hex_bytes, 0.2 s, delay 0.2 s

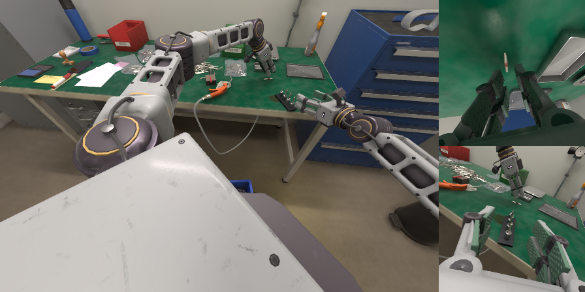R 337 368 518, -28 24 93, 96 0 29, 64. L 260 409 844, 54 81 21, -35 -1 94, 21. Camera 465, 0 78 62, 100 0 0

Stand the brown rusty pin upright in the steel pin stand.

8008008008008008006EA8257FC83A800800800D0D
